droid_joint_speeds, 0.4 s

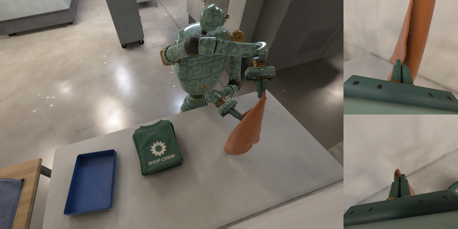R joints 135 -7 -113 69 -141 101 64, 618 4 1333, 85 -35 -40, -38 -92 0, 3. L joints 47 -9 -57 87 -18 -111 101, 578 -2 1116, 93 37 -6, 37 -93 -1, 3. Torso joints 368. Base. Camera 971 -475 1853, -60 13 -79, 31 95 -7

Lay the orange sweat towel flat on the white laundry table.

[0.00, 0.08, 0.02, 0.11, -0.02, -0.05, 0.04, 0.97, 0.01, 0.06, -0.01, 0.09, 0.08, 0.02, -0.06, 0.96, 0.000, 0.000, 0.000, 0.000]
